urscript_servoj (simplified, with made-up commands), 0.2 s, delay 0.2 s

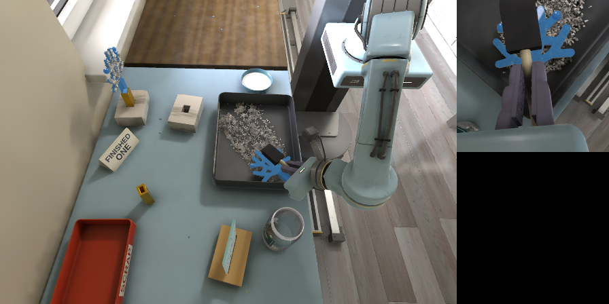R joints 32 64 23 63 -97 111 -78, 577 -343 66, -53 -53 -67, -71 70 0, 9. Torso joints 486. Base. Camera 865 -497 614, -51 0 -86, -2 100 1
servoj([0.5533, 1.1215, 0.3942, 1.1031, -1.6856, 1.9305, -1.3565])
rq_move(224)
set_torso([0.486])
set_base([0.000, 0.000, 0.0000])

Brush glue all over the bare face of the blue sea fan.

servoj([0.7445, 1.0362, 0.6157, 1.2025, -1.5141, 1.7263, -1.2872])
rq_move(255)
